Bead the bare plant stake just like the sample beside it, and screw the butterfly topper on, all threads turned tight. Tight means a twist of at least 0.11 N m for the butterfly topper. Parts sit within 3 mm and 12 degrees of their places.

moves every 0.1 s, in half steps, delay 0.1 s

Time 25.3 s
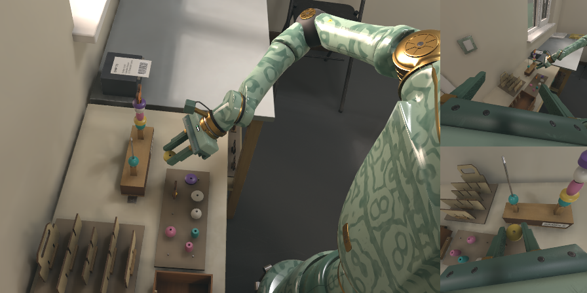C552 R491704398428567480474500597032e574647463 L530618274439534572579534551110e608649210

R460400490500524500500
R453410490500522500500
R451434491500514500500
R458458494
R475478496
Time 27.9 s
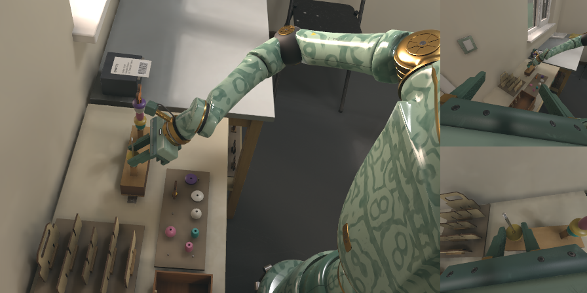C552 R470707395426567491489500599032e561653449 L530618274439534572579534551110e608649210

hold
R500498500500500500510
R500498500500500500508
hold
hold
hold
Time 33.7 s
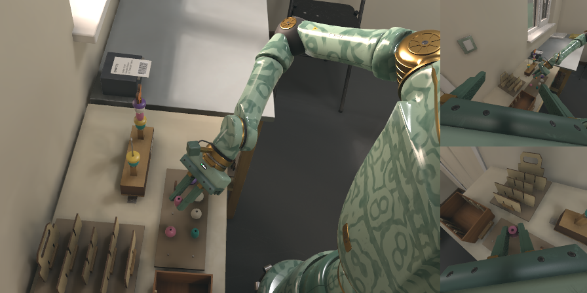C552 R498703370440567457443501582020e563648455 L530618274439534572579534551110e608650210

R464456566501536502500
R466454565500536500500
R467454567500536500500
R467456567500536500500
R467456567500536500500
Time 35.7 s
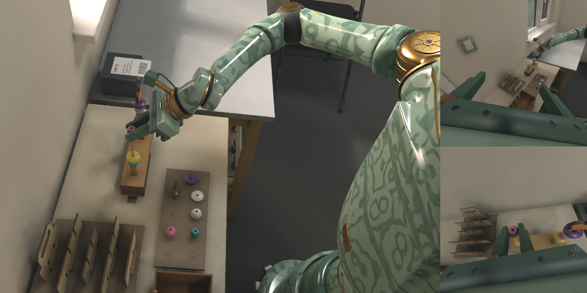C552 R470685395426567492489500599020e559640454 L530618274439534572579534551110e608649210

R500538500
R500554500
R503560500
R503556500
R501544502
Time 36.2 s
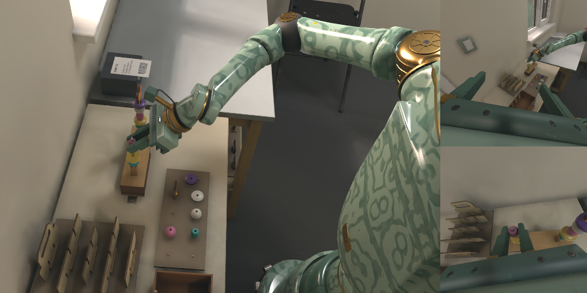C552 R470699395426567492489500599020e559647451 L530618274439534572579534551110e608649210

R500532500
R502516499
hold
hold
hold
R501500502502500499510
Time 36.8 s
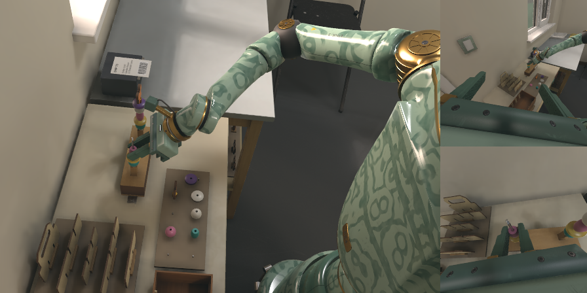C552 R470703395426567492489500599020e560649450 L530618274439534572579534551110e608649210

R501500502502500499509
hold
hold
hold
hold
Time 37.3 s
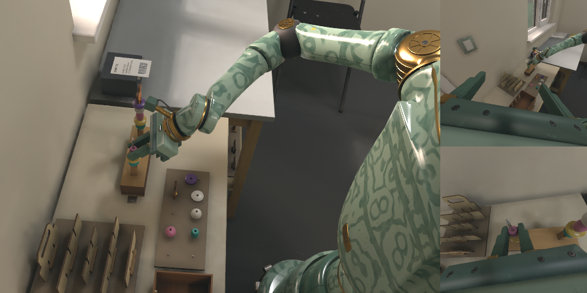C552 R470703395427567492489500599029e559649450 L530618274439534572579534551110e608649210

hold
hold
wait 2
R527494503
R554492502
R573502491500496500500
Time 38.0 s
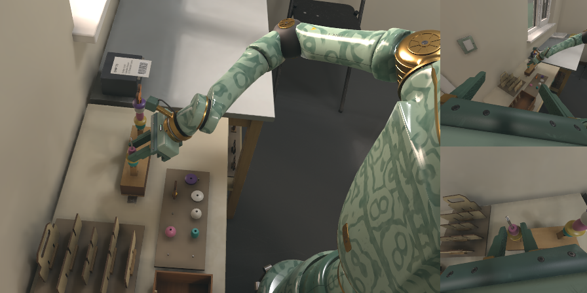C552 R476702396426567492489500599029e562649453 L530618274439534572579534551110e608649210

R581518475499494498503
R579532459499492498500
R574542448500492497500
R571546445500492497500
R571546445500490497500
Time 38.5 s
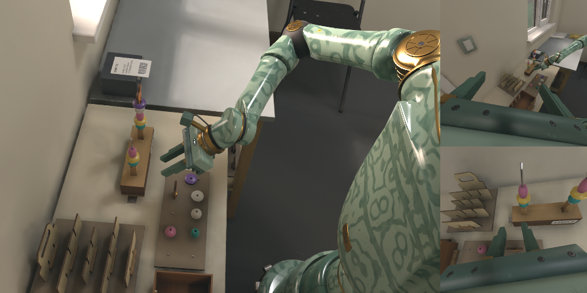C552 R495709386428568488483500599032e568656454 L530618274439534572579534551110e608649210

R568544447502490499500
R563542451502492499503
R552534459500494497500
R537524470499494498500
R521512485
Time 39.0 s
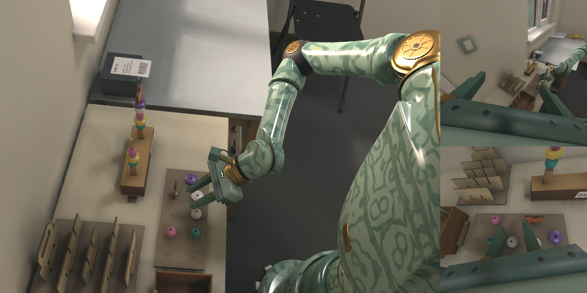C552 R511720374431570483476500597035e571664450 L530618274439534572579534551110e608649210

hold
hold
hold
R497518500
R496538498
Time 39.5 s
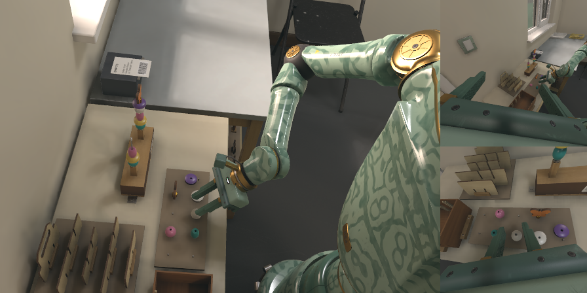C552 R512721373431570482475500597035e572665449 L530618274439534572579534551110e608649210

R497544500
R500540500
R502532499
R501522502
R501512502
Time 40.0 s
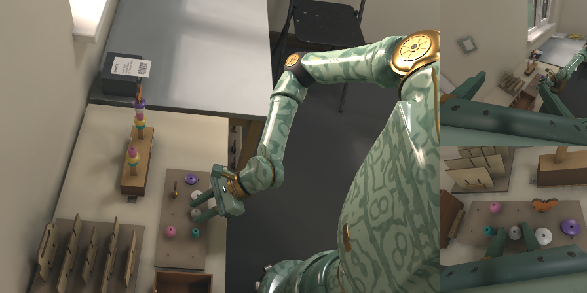C552 R512732372431570482475500597035e573669446 L530618274439534572579534551110e608649210

hold
hold
R500498500502500499487
hold
hold
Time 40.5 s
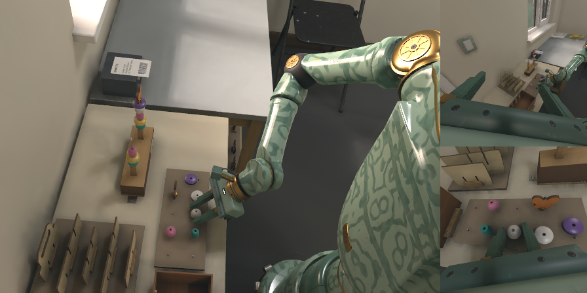C552 R512733372431570482475500597035e572669446 L530618274439534572579534551110e608649210

hold
hold
hold
hold
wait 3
R502480499500500500504
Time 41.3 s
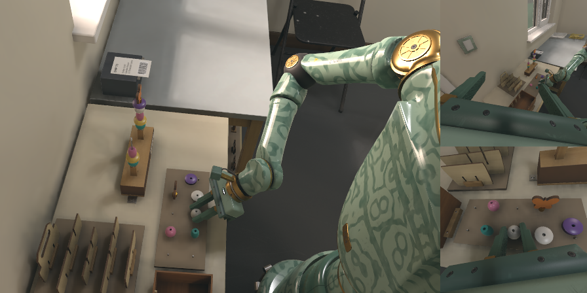C552 R512733372431570482475500597026e572669446 L530618274439534572579534551110e608649210

R500456500
R493430508
R483414515500502500500
R467412529500506500500e481452529
R450416544500508500500e481446529
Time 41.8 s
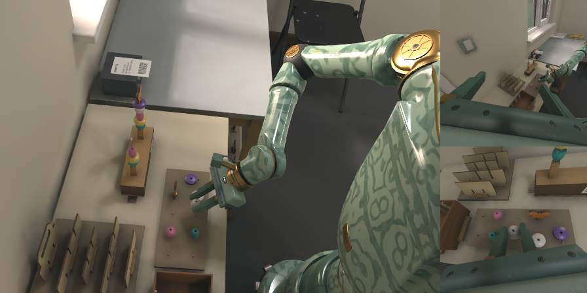C552 R510717374431570483476500597025e570661451 L530618274439534572579534551110e608650210

R440422554500510500500e486444528
R438424558500510500500
R438424558500510500500
R438424553500510500500
R434428549500510500500
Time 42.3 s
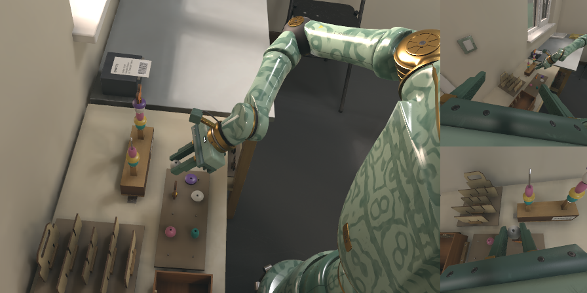C552 R493696389430570489484500599025e566647458 L530618274439534572579534551110e608649210

R434434541500508500500
R439446525
R452462508
R470480500
hold
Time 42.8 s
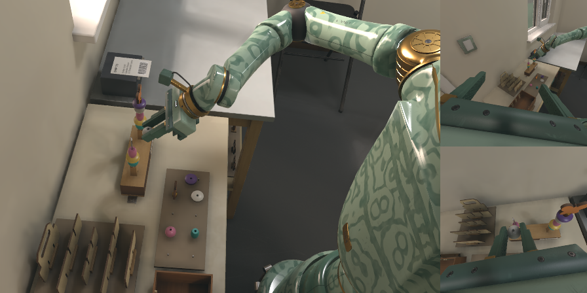C552 R478682396429570492489500599025e561640456 L530618274439534572579534551110e608649210

hold
R503500500498500501500
hold
hold
R482500499
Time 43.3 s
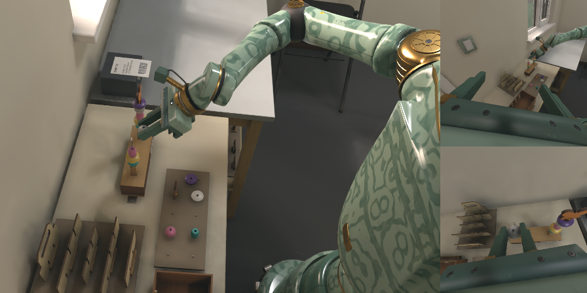C552 R477682396429570492489500599025e562640457 L530618274439534572579534551110e608649210

R462504496
R464506494
R479510498
R493510500
R498512501
